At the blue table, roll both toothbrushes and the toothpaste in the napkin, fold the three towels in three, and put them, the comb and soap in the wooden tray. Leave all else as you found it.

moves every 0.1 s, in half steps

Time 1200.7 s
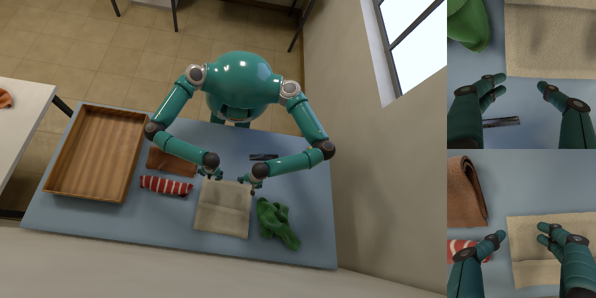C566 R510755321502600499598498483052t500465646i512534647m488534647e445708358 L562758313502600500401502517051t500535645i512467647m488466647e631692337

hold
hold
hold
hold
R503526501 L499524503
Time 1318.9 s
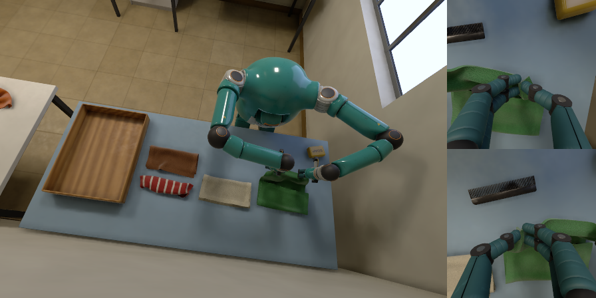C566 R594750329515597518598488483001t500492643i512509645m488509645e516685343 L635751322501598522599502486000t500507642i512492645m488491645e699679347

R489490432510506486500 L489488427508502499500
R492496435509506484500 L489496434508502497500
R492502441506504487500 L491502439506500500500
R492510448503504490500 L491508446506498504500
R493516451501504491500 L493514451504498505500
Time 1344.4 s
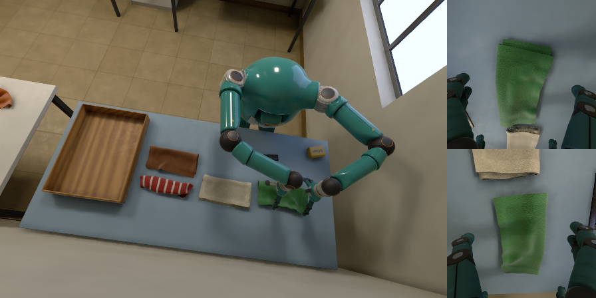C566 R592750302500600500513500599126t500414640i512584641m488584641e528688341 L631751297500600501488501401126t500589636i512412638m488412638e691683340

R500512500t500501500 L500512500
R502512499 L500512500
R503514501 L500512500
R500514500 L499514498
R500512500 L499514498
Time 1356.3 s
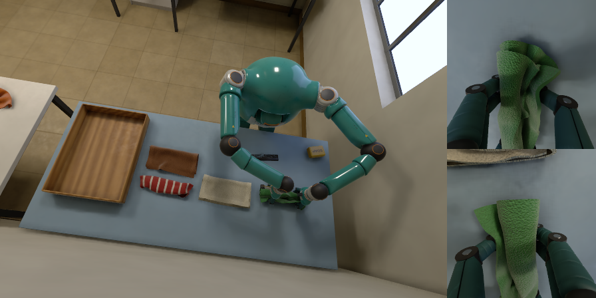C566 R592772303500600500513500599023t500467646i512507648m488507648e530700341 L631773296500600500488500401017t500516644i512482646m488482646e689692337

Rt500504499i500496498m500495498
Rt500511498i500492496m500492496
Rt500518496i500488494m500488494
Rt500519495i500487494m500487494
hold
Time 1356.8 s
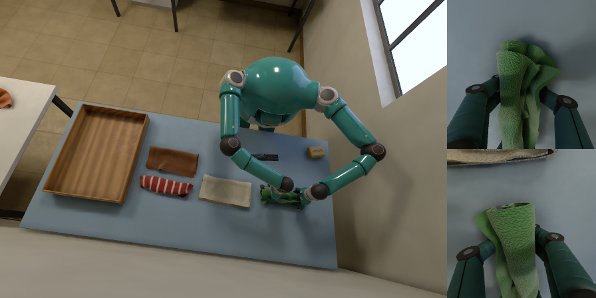C566 R592772302500600500513500599014t500472645i512501645m488504647e530700341 L631773296500600500488500401017t500516644i512482646m488482646e689692337

Rt500515495i500490495m500488494
Rt500515496m500488494
Ri500491496
R500494500 L500494500
R500482500 L500482500
R500470500e497478499 L502470499m500511496
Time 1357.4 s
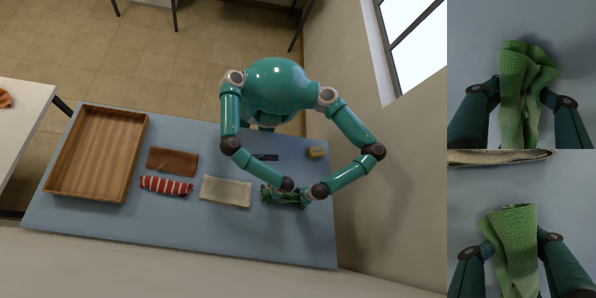C566 R592770302500600500513500599009t500475644i512500645m488501645e529700341 L631771296500600501488501401017t500516644i512482646m488482646e689692338

R500464500i500491496m500489496e497474499 L501464502
R500462500e498476501 L501462502
R500460500m500489495 L500460500
R498462501i500490496 L500462500
R498466501t500514496 L501468502
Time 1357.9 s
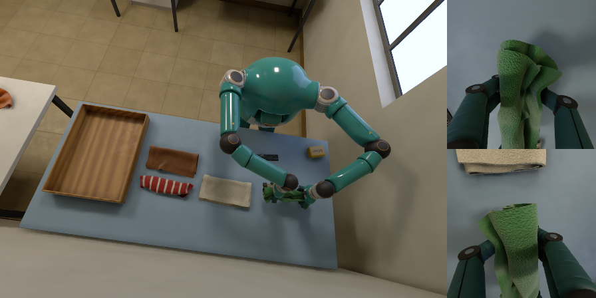C566 R592760302500600500513500599009t500474644i512500646m488500646e529693341 L631761296500600500488500401017t500516644i512482646m488482646e691687339

R500470500i500490495 L501470502
R500476500m500489495 L501476502
R500486500 L500486500
hold
L500500500
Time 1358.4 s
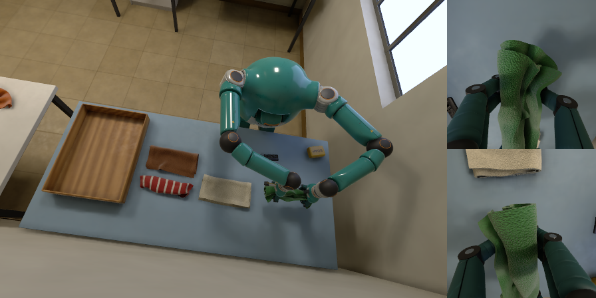C566 R592755302500600500513500599009t500474645i512499646m488500646e529690341 L631756296500600501488500401017t500516644i512482646m488482646e691685339

hold
R498498501 L500498500
R484480502 L484480503
R463458504 L464458506
R446450509 L448450510
R438454509e441466514 L439454513
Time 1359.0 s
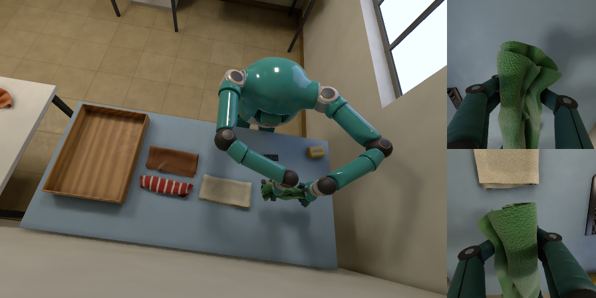C566 R585747303500600500513500599009t500474645i512499646m488500646e521687342 L624748298499600500488500401017t500516644i512482646m488482646e687682338

R429468510 L431468514
R423482510 L424482512e441486478
R413494512 L415492513
R405494512 L407492514
R401496514 L402496516
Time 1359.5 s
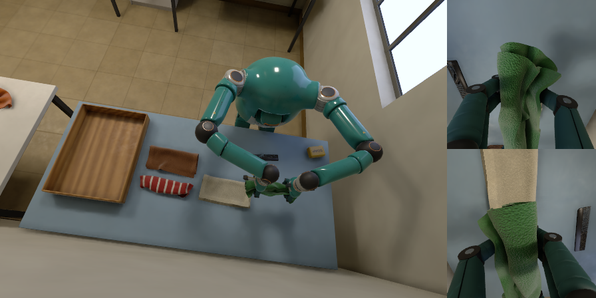C566 R562742306500600500513500599009t500474645i512499646m488500646e501683349 L602743301500600501488501401017t500516644i512482646m488482646e670679331

R401496514e424494542 L400496516
R403498513e431492544 L403496515
R409496513 L411496512
R426496511 L426498511
R439498509 L440498511
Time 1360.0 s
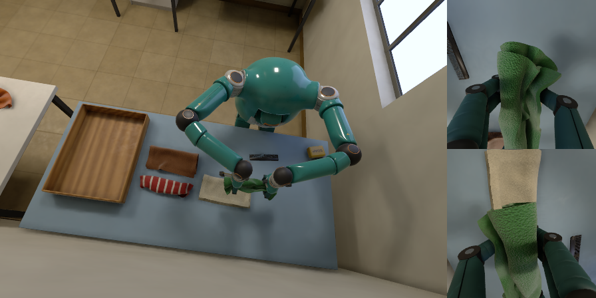C566 R537741309500600500513500599009t500474645i512499646m488500646e482682360 L576742304500600501488501401017t500516644i512482646m488482646e647680328

R463500504 L466498506
L488498502
R500500500
hold
hold
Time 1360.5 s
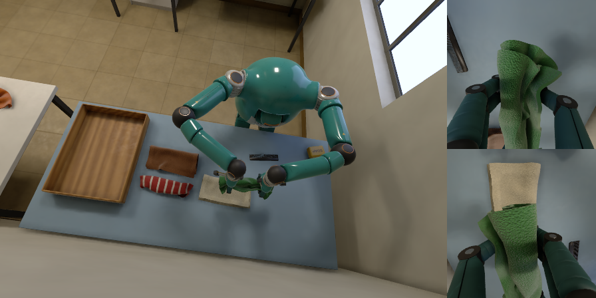C566 R532741310500600500513500599009t500474645i512499646m488500646e479682362 L572742305499600501488500401017t500516644i512482646m488482646e643680328

B500499500
B500497500
B500496500
L500500500499500498500 B500494500
B500492500
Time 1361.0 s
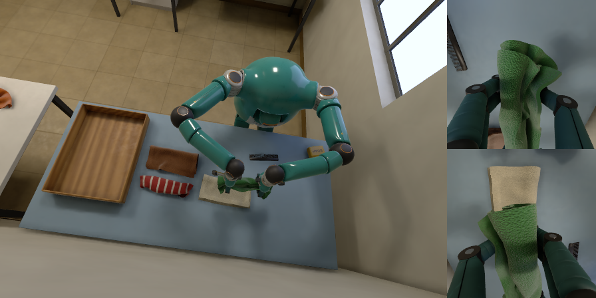C566 R530741310500600500513500599009t500474645i512499646m488500646e478682362 L570742305500600500488500401017t500516644i512482646m488482646e641680329

B500490500
B500489500
B500487500
B500485500
B499483500
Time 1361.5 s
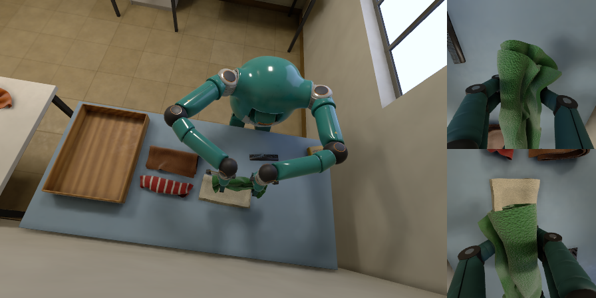C566 R523741311500600500513500599009t500474645i512499646m488500646e471682363 L563742306500600500488500401017t500516644i512482646m488482646e634680329

B499482500
B500480500
L500500500 B500478500
B500477500
B500476500
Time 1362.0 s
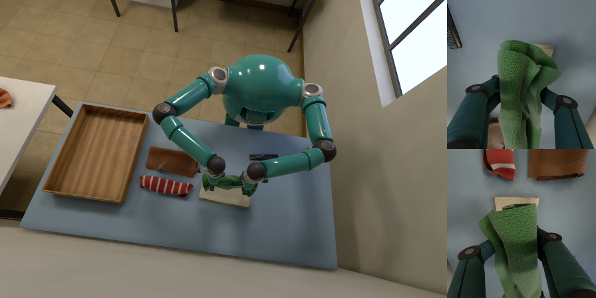C566 R511741313500600500513500599009t500474645i512499646m488500646e460682365 L551742307500600500488500401017t500516644i512482646m488482646e623680331

B500474499
B499473499
B499471500
B500470500
B500469500
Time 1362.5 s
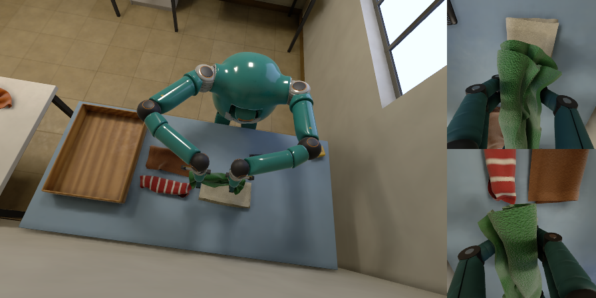C566 R496741315500600500513500599009t500474645i512499646m488500646e444682367 L535742310500600500488500401017t500516644i512482646m488482646e607680333

B499468500
B499467500
B500466500
B500465500
B500464500
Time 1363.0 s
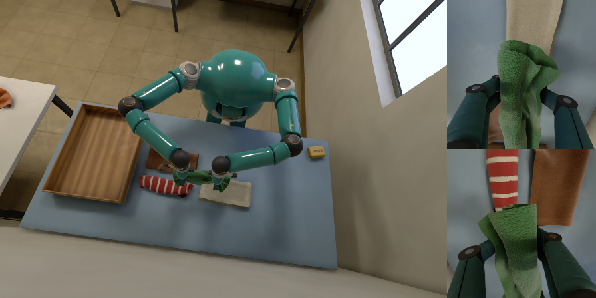C566 R477741318500600500513500599009t500474645i512499646m488500646e426682370 L516742312500600500488500401017t500516644i512482646m488482646e589680336

B499463500
B499462500
B499462499
B500461499
B500461500
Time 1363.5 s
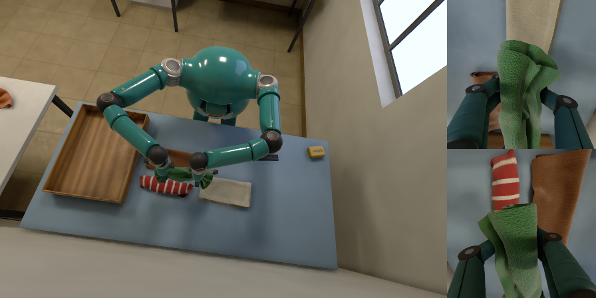C566 R456741321500600500513500599009t500474645i512499646m488500646e405682373 L495742315500600500488500401017t500516644i512482646m488482646e568680339

B500460500
B499460500
B499460500
B499460500
B500460500
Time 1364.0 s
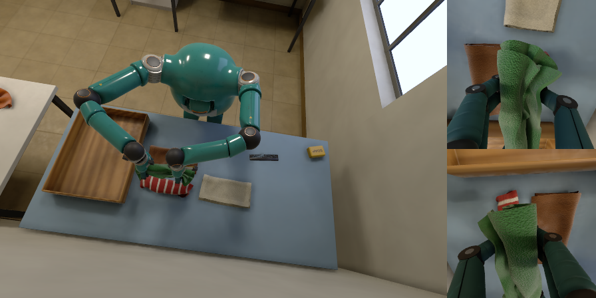C566 R434741324500600500513500599009t500474645i512499646m488500646e383682376 L473742319500600500488500401017t500516644i512482646m488482646e546680342

B500460500
B499460500
B499461500
B500461499
B500461499
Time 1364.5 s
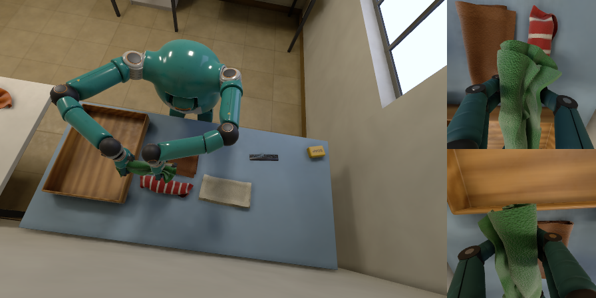C566 R412741327500600500513500599009t500474645i512499646m488500646e361682379 L451742322500600500487500401017t500516644i512482646m488482646e524680345

B499462500
B499462500
B500463500
L500500500 B500464500
B499464500
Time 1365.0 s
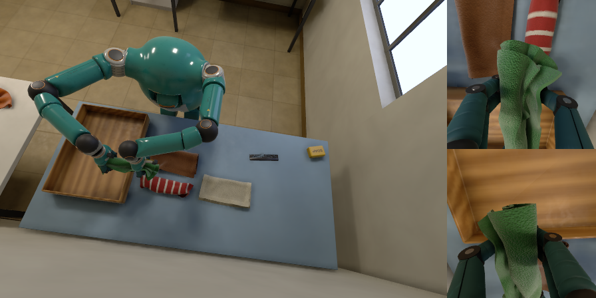C566 R391741330500600500513500599009t500474645i512499646m488500646e340682382 L430742324500600500487500401017t500516644i512482646m488482646e503680348

B499465500
B500466500
B500467500
B500468500
B499469500
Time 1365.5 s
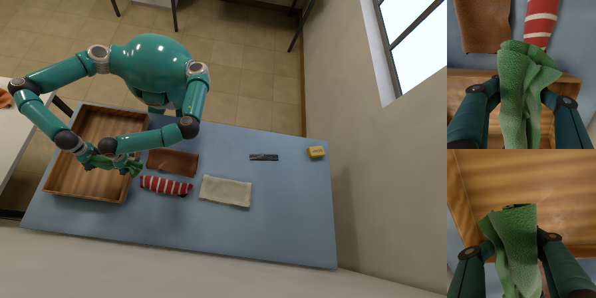C566 R373741332500600500513500599009t500474645i512499646m488500646e322682385 L412742327500600500487500401017t500516644i512482646m488482646e485680350

B499471499
B500472499
B500473500
B500475500
B499476500
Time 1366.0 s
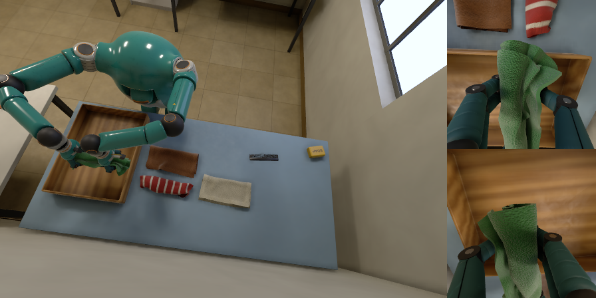C566 R358741335500600500514500599009t500474645i512499646m488500646e307682387 L397742329500600500487500401017t500516644i512482646m488482646e469680352

B499477500
B500479500
B500481500
B500483500
B500484500
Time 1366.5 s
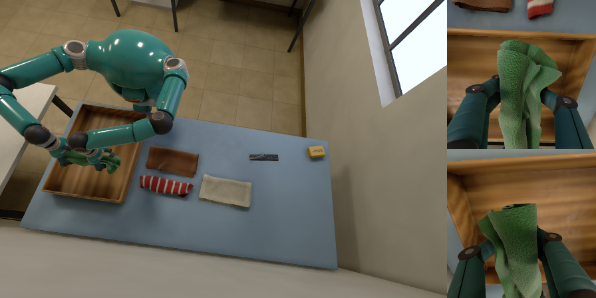C566 R347741336500600500514500599009t500474645i512499646m488500646e295682389 L386742331500600500487500401017t500516644i512482646m488482646e458680354

B500486500
B500488500
B500489500
B500491500
B500493500
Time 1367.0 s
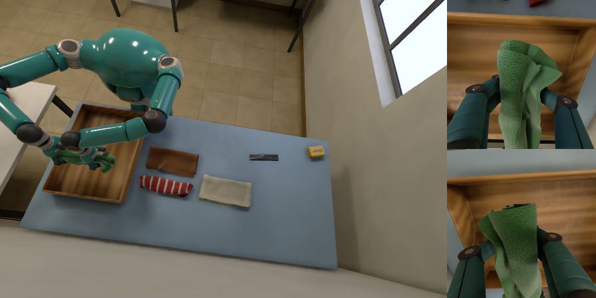C566 R341741337500600500514500599009t500474645i512499646m488500646e289682390 L380742332500600500487500401017t500516644i512482646m488482646e452680355

B500495500
B500497500
hold
hold
R499512473 L499512473
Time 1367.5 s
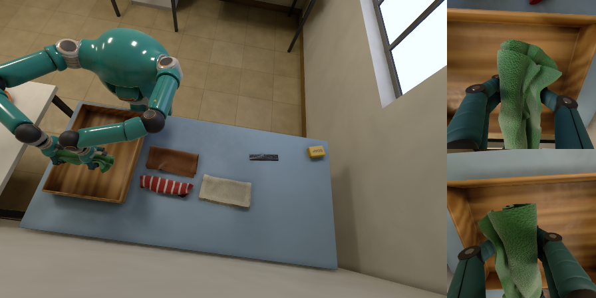C566 R340741336500600500514500599009t500474645i512499646m488500646e287682390 L379742331500600500487500401017t500516644i512482646m488482646e450680355

R496524446 L495524444
R493534439500498500500 L496534436
R495536444500498500500 L496536442
R498542458 L497540456498498501500
R497544473 L499544473
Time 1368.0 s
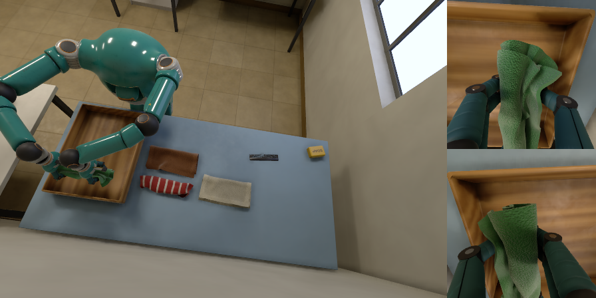C566 R339751323500600501513499599009t500474645i512499646m488500646e295689383 L379753317500600501488501401017t500516644i512482646m488482646e443687355

R498544484 L498544482
R500542489e505514496 L498542488
R498538494 L498538494
R499530498 L501532497
R501528502 L502528499
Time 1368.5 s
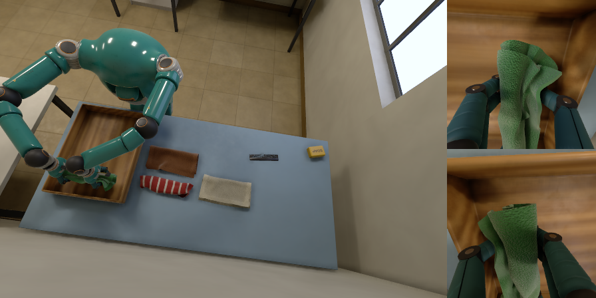C566 R339762320500600500513500599009t500474645i512499646m488500646e297693381 L379763314500600500488500401017t500516644i512482646m488482646e441694355

R501528502 L501526502
R500526500 L498524501
R500520500 L500522500
R500518500 L500518500
R500514500 L500512500
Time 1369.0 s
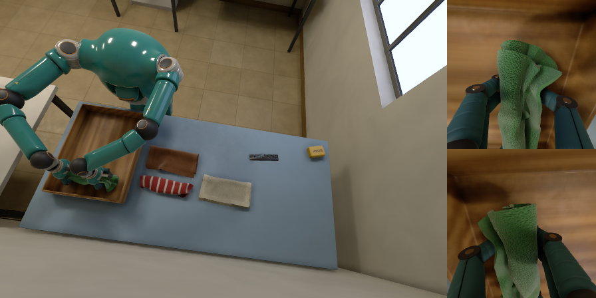C566 R339768321500600500513500599009t500474645i512499646m488500646e297697381 L379769315500600500488500401017t500516644i512482646m488482646e440697355

L500506500
R500502500
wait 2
Ri500491495m500490495 Lm500511497
Rt500507498i500503499m500502499 Lt500497499i500503499m500503499
R500498500t500494500i500525502m500524502 Lt500515501i500487501m500487501
Rt500485501i500534502m500535501 Lt500526501i500476500m500476500
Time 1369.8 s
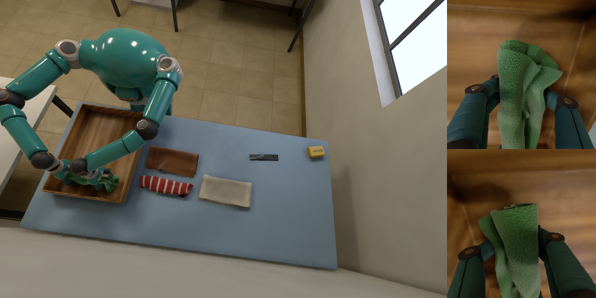C566 R339768321500600500513500599015t500474644i512506646m488507647e297698381 L379770315500600500488500401023t500520645i512479647m488479647e440698355

Rt500482501i500531501m500531500 Lt500526501i500476500m500476500
Ri500524499m500524499
Rt500495500i500513499m500512499 Lt500507500i500493500m500493500
Lt500501500m500499500
hold
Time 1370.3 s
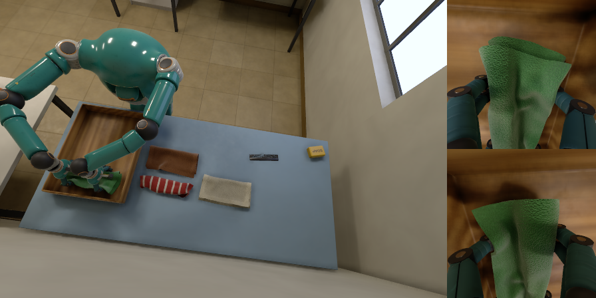C566 R339768321500600500513500599067t500457645i512541647m488541647e297697381 L379770315500600500488500401071t500545646i512456647m488456647e440698355

Lt500497500i500502500m500502500
Lt500493499i500506499m500505499
Lt500490499i500509499m500508499
R500498500
L500498500i500506500m500506500
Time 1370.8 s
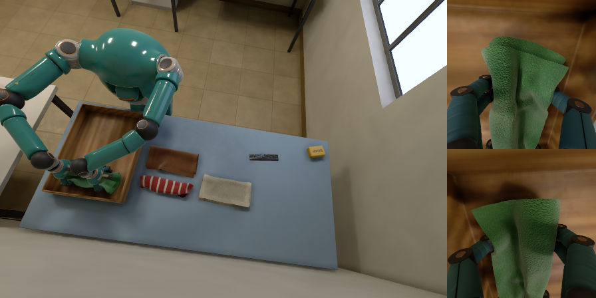C566 R339768321500600500513500599067t500457645i512541647m488541647e297697381 L379769315500600500488500401054t500535645i512464646m488464646e440698355

Lt500497500i500504500m500505500
hold
Li500502500
R500498500 Li500502500
L500498500
hold
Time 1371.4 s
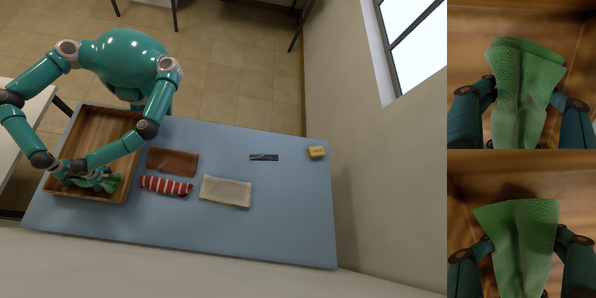C566 R339768321500600500513500599067t500457645i512541647m488541647e297697381 L379769315500600500488500401048t500533645i512468646m488467646e440697355

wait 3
R500498500 L501498502
hold
hold
Rt500496500i500504500m500504500 Lt500501501i500500501m500500501
R500498500t500488500i500513500m500513500 L498498501t500509502i500491502m500492502
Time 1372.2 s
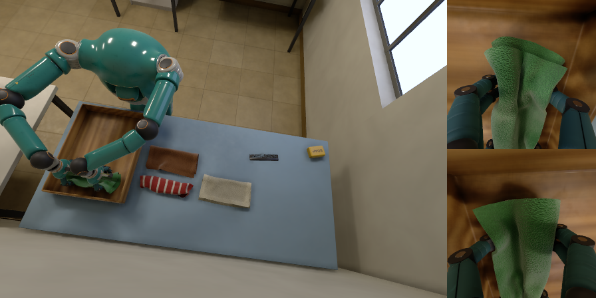C566 R339768321500600500513500599071t500456645i512543647m488543647e297697381 L379769315500600500488500401049t500534646i512468647m488467647e441697355

Rt500480500i500521500m500520500 Lt500523503i500475503m500476503
Rt500478501i500525500m500525500 Lt500532500i500470500m500467500
Rt500485500 Lt500528498i500471498m500472498
Rt500490499i500509499 Lm500483497
Rt500494499 Lt500508498
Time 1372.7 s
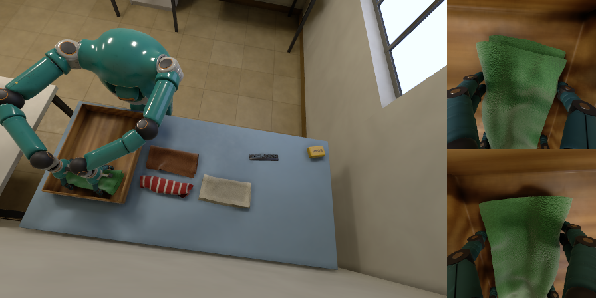C566 R339767321500600500513500599122t500431646i512570647m488570647e297697381 L378768315500600500488500401120t500569646i512432647m488432647e440697355

hold
Rt500499500
hold
hold
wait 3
R500498500 L500498500
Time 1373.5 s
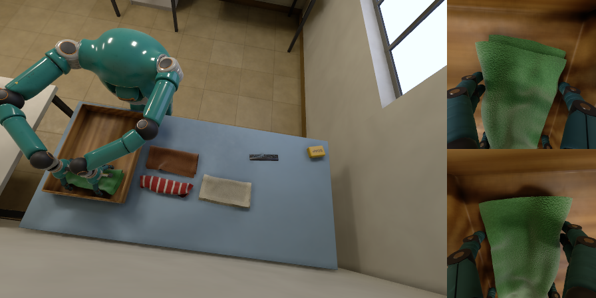C566 R339767321500600500513500599125t500429646i512570647m488571647e297697381 L378768315500600500488500401124t500572645i512431647m488430646e440697355

hold
R500498500 L500498500
R498498501 L500498500
hold
R500498500 L500498500
L500498500
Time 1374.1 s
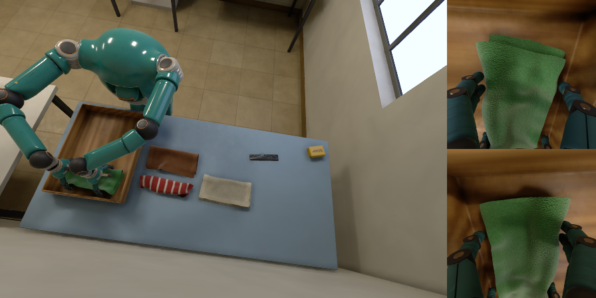C566 R339767321500600500513500599125t500429646i512570647m488571647e297697381 L379768315500600500488500401124t500572645i512431647m488430646e440697355

R500498500 L500498500
R500498500 L500498500
R500496500 L501498502
L501498502
L500498500
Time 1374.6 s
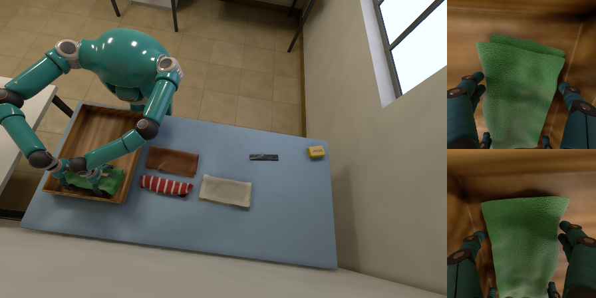C566 R339766321500600500513500599125t500429646i512570647m488571647e297696381 L379767315500600500488500401124t500572645i512431647m488430646e441696355

R501500502 L500498500
R501498502 L500498500
R500498500 L500498500
R500498500 L500498500
R500498500 L500498500
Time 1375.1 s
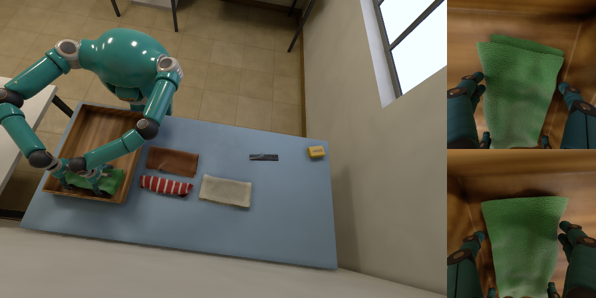C566 R339766321500600500513500599125t500429646i512570647m488571647e297696381 L379767315500600500488500401124t500572645i512431647m488430646e441696355

hold
hold
hold
R499496504t500497500i500503500m500502500 L500496506t500503500i500496500m500497500
R501492510 L501492510
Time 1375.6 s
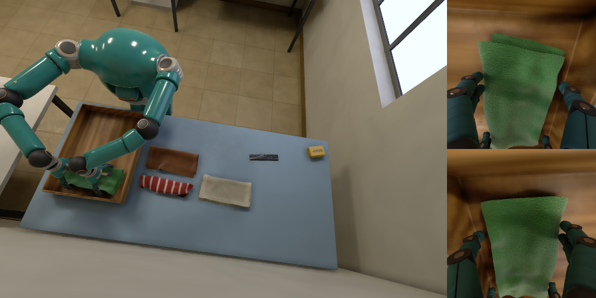C566 R339765321500600500513500599126t500427645i512572646m488572647e296696381 L379766316500600500488500401126t500573645i512428647m488429646e441696354

R502490512m500502500 L502488512
R503486514t500497499i500503499m500503499 L503486514t500503500i500498500m500497500
R502478512t500495498i500505498m500505498 L502480512t500505498i500496498m500495498
R502470512 L502472512i500496498
R502462512e494476506 L504462511
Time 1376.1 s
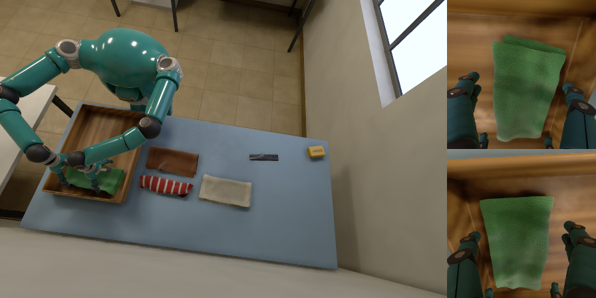C566 R340759325500600500513500599126t500422644i512577645m488577645e294693383 L379760319500600500488500401126t500579643i512423645m488423645e444692354

R503458514t500498499i500503499m500503499e493472509 L505458513i500498498m500497499
R506454517t500495496i500506496m500506496e493472509 L507454519t500505497i500494497m500494497
R509452520t500495497i500505497 L510452522i500495497
R510454522 L512454521
R511460519t500498499 L511462519
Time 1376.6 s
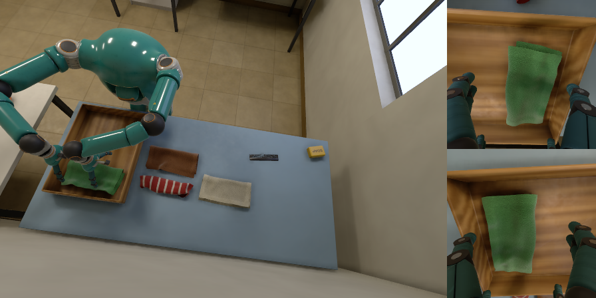C566 R342746330500600500513500599126t500416640i512582642m488583642e292686385 L381747324500600500488500401126t500584640i512418642m488417642e449685354

R508478510 L507478513i500499499
hold
hold
hold
R525500506t500497498i500504497m500504498 L525500504t500503498i500497498m500497498
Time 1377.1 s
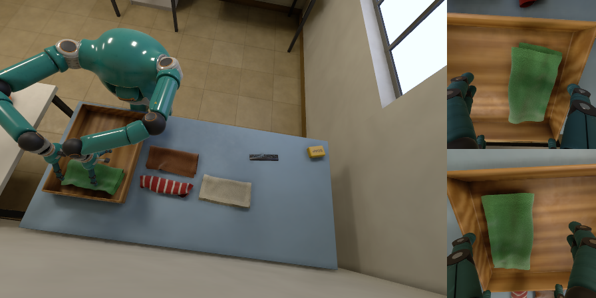C566 R343744331500600500513500599126t500416640i512582642m488583641e292685386 L382746326500600500488500401126t500584640i512417641m488417642e451683354

R550500510t500493495i500508494m500507495 L551502507t500507494i500492494m500492494
R567500510t500493495m500507495 L567502510t500507495i500493495
R572502511 L572502513m500495496
R577502513e544494474 L577500513
R581500514 L581502514
